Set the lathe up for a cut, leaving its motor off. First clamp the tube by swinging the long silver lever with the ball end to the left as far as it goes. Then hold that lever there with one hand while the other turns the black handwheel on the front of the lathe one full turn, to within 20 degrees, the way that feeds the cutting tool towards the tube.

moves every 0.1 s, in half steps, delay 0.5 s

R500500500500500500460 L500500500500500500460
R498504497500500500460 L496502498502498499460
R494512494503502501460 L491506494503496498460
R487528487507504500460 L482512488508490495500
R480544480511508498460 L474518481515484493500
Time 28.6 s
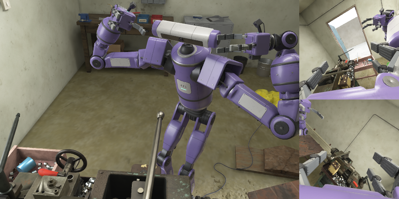C532 R479567510531507405415458469128e423637585 L572571468400507493495522597128e640641433

R471560474513510498460 L463524476518480491460
R466570470514512500460 L456530473521478489460
R465574468517512501465 L454532470523476488470
R467574467517512501500 L456532469525474486500
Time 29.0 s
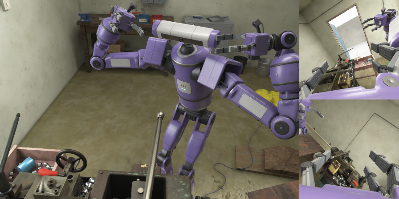C532 R478570509530509405414459469092e424639586 L570573467401509489491519598125e641641434

R467574467516512499500 L456532469525474486500
R465574468516512499500 L456532469523474488500
R464574466519512500500 L456534469523474488500e526438521
R465574465519514500500 L456534469523474488500e526428526
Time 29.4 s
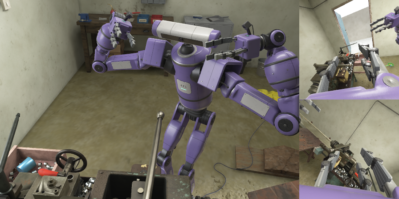C532 R471585502522519404412463472045e426646588 L561579461405520476476505597061e646636436

R467574467517514501500 L457534471523474488500
R466574470516512499500 L457534471523474488500
R465576468516512499500 L456536469523474488500
R464574466517514501500e501504502 L456534469524474489500
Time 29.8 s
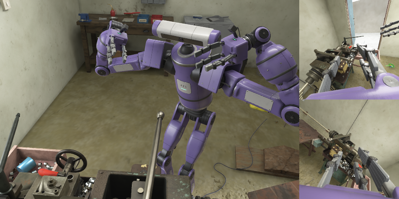C532 R463601495514531406409466475045e428652591 L551586454414535463458491590061e652624440

R467572467517514501500 L459534470524474489500
R467572467516512499500 L459534470523474488500
R465574468516512499500 L459536470523474488500
R465574468516514499500 L457536471523476488500
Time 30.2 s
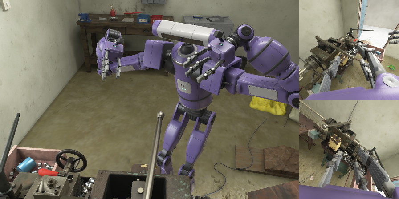C532 R456617488506543410407470480045e430655594 L542594448426550455440482578061e652606444

R467572467516514499500 L457536471523476488500
R467572467517512501500 L460536471524474489500
R467572467517512501500 L463538472526474488500
R465572465516512499500 L463540472523474488500e431444504
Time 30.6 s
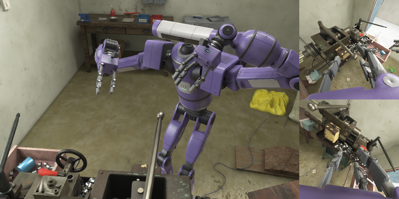C532 R448634480498554416405472485045e430655593 L533602441441565452424476560061e646587446

R465572465516512499500 L460542471523474488500
R467574467516512499500 L459546470524476489500
R470568469514512500500 L464548471521480491500
R474560471514510500500 L468548473515484493500
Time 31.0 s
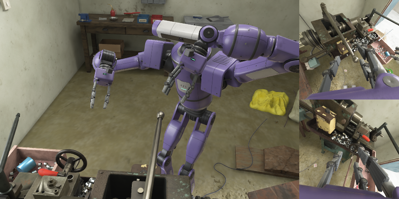C532 R441650473490564424404474490045e429655589 L524610435457579455412475540061e633570450

R481544479510508501500 L479540478507490496500
R489528486506506501500 L487528487
R494512494503504501500 L497514495501500502500
R499504498 L500504500
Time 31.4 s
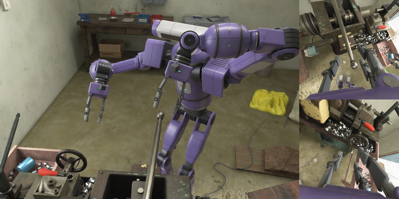C532 R434666466484573434403476496045e428658581 L515620428472589463404478519061e617561449

hold
hold
L499502498
R499502498 L498512494
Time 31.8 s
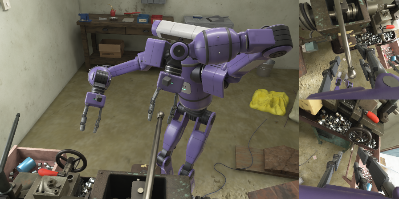C532 R431673463481577439403475499045e428659577 L512626425476591466403479514061e611560449

R497508495502500499500 L495526489500500500460
R492516491504502499500 L492538484500500500460e487510487
R490522488504504499500 L490542480500500500460e485518481
R489528486504504499500 L493536485e490518480
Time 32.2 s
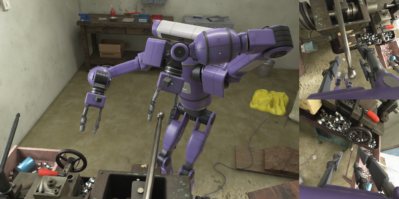C532 R431673463481577439403475499045e428659576 L512627425475591466403479514061e611560448

R487532484507504500500 L496522491500500500460e496514486
R487532484507504500500 L498508497498500501470e500508493
R487536484507504500500 L497504499
R484534482506506501500 L503504498500502500500
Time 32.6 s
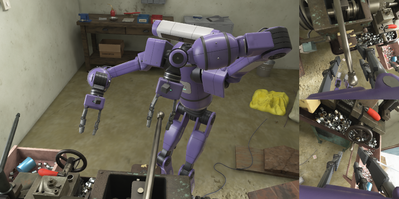C532 R430676461481578441403476500045e428660574 L511634422476591466403479514049e608562446

R485534481507506500500 L514504496500504500500
R488534482507504500500 L536504493500508500500
R489532483506504501500 L556502487501514502500
R492532484506506501500 L572502482501518502500
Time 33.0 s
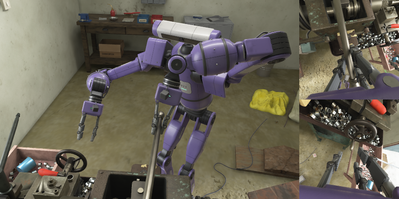C532 R427683457479581446403476502045e429662569 L511637421476591465403479514019e608564444

R489532483507506500500 L577502479501520502500
R488534482507504500500 L576502474501520502500
R488534482504504499500 L574502471501520502500
R489532483503502501500 L575502468501520502500
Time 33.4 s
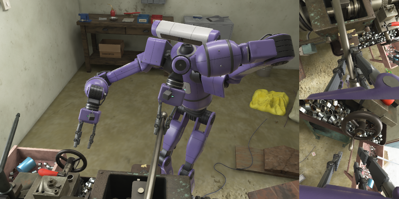C532 R424691454477584450403476504045e430665564 L516637420474591467404480521018e617568443

R492530484 L573502465501520502500
R493524485 L564502466501518502500
R495522489 L553502468501514502500
R493518490 L542502473501510502500
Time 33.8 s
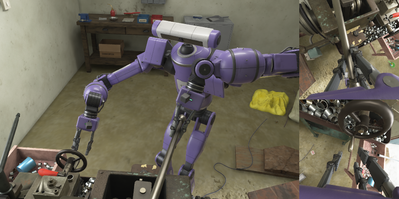C532 R421698450476586455403476506045e431667559 L532637415468591472409480537018e636582442

R495516492 L532502477501508502500
R497510495 L520502482501504502500
R498506497 L508502490
L501502494
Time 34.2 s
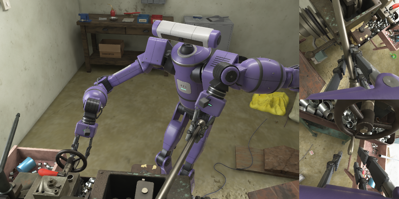C532 R419704447475586456403476506045e432668557 L546637409464591477416479550018e648597444

R499500498
L501502494
hold
R499504498500502500471
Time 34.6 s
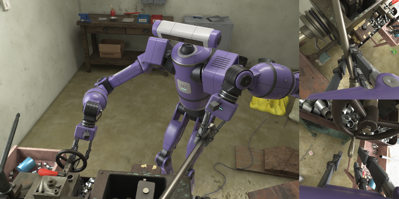C532 R419706446475586456403475506045e433669556 L551637406463591479419479555018e651602445

R498512489
R495522482502500499500
R494522480
R495518484
R499512491
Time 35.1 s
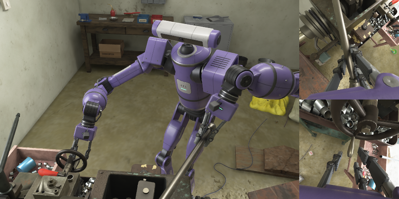C532 R418706446475586456403475506045e433669556 L551637406463591479419479555018e651602445

hold
R505502497
R512500497
R526496495
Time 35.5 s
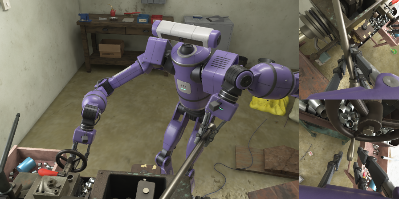C532 R417710443476587457403476507028e434670552 L551637406463591479419479555018e651602445

R534490494e508510495
R542478494
R544468495
R540460495
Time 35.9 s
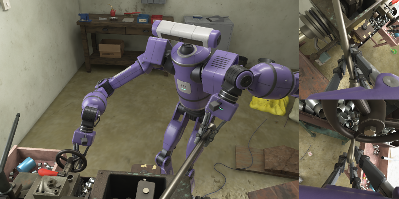C532 R418711442475587456403476507016e434671552 L551637406463591479419479555018e652602445

R533452495
R526446495
R517442496
R508440497
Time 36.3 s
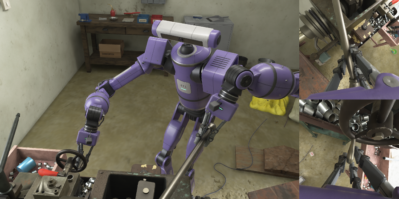C532 R425709442475587457403476507017e436672550 L551637406463591479419479555018e652602445

R498440497498500501500
R487444499
R480446499
R471452500
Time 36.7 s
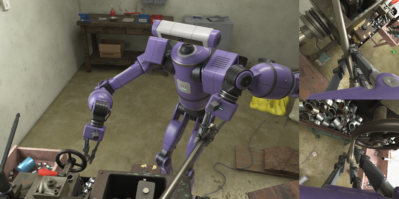C532 R432699441476587457403476506017e434669547 L551637406463591479419479555018e651602445

R464458500
R455466501
R449476502
R446488502
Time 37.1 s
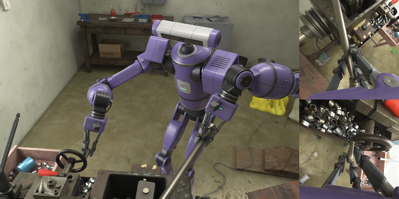C532 R433687441476587456403476506017e432663545 L551637406463591479419479555018e651601445

R444498503
R442510502
R444520503e499504510 L501502494502498499500
R449530502
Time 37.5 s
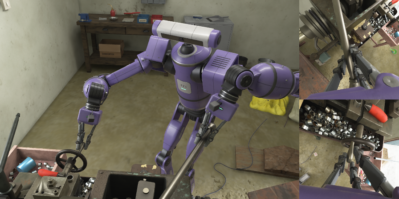C532 R426677441476587456403476506017e430658545 L551637406463591479419479555018e651601445

R454538503
R459548503
R466554503
R475560502
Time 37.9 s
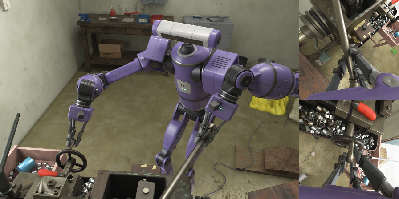C532 R415676442476586456403476506017e429656547 L551637406463591479419479555018e651601445

R484564501
R496566501
R504564499
R516562499
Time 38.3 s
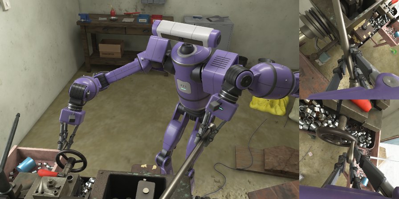C532 R406683442475586455403476507017e429659549 L551637406463591479419479555018e652602445

R523558499
R532550498
R537542498
R543532496e516528502
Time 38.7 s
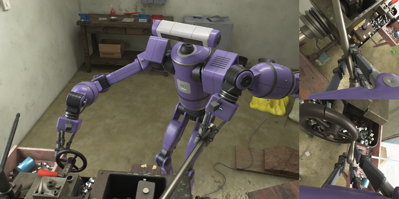C532 R402695443475586456403476507017e431663551 L551637406463591479419479555018e652602445

R546524497
R543516496
R534506497
R523504499
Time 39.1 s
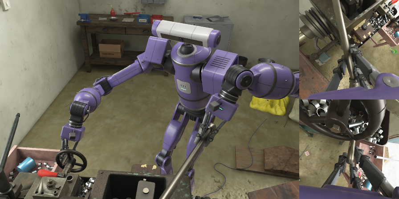C532 R406707442475586456403476507017e433668552 L551637406463591479419479555018e652602445

R516502499
hold
R504500499
hold
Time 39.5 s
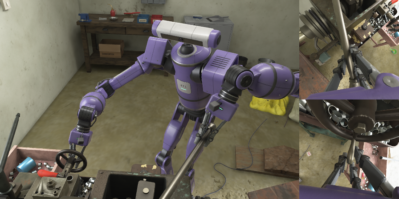C532 R415711442475586456403476507017e435672552 L551637406463591479419479555018e652602445

hold
R500500500500500500528 L501502497500498500540
L500500500500500500540
L500500500500500500540
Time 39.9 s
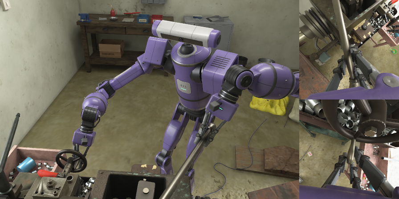C532 R417711442475586456403476507017e436673552 L551637406463591479419479555018e652602445

R499498503 L500498500500500500540
R502490511 L504488502500500500538
R507478522 L512472507
R514454541 L523446514
R520432556 L531426518
R523424564 L535416520
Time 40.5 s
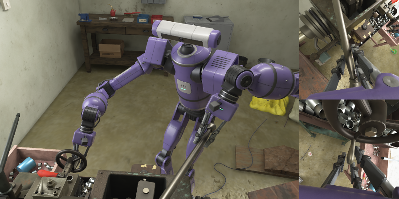C532 R417711442475586456403476507037e436673552 L551637406463591479419479555041e652602445

R521428562 L532418520
R516446547 L523438514
R511468528 L514462507
R505488511 L507484503
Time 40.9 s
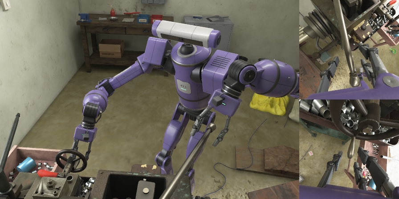C532 R420704448475586456403475507045e433669559 L555628408463590479419479555070e652603445

R499496503
L500500500
hold
hold
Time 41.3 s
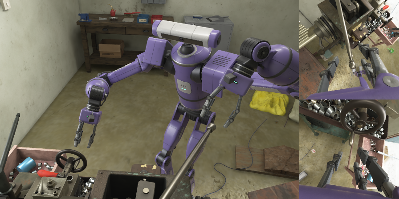C532 R424690460475586456403475507045e430664567 L561613411463590479419479555070e652602445

hold
hold
hold
hold
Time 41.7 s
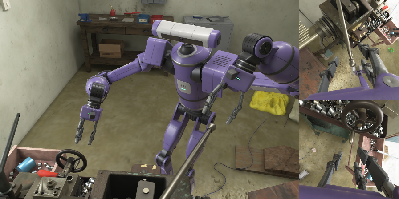C532 R424689461475586456403476507045e430664567 L561612412463591479419479555070e652602445

hold
hold
hold
hold
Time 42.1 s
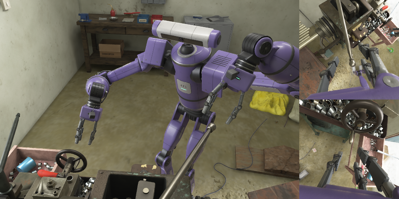C532 R424689461475586456403476507045e430664567 L561612412463591479419479555070e652602445

hold
hold
hold
hold
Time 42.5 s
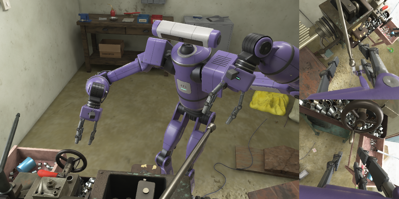C532 R424689461475586456403476507045e430664567 L561612412463591479419479555070e652602445

done
